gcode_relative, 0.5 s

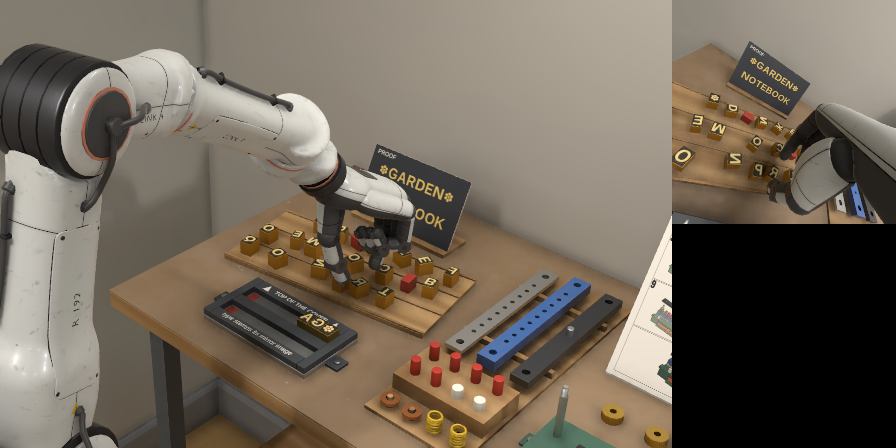R 651 62 60, 3 -1 -100, 97 -23 3, 21, tips 21 37 176, 22 97 178, 9 62 105, -14 57 93, -31 55 85. Base. Camera -347 -662 870, 68 52 -52, 62 -78 3

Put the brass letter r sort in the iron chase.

G91 G1 X1.9 Y0.3 Z-18.1 A0.5 B-0.4 C-0.5 S12.2
M100 (thumb) 0.1 6.0 0.0
M100 (index) 0.1 -8.2 0.6
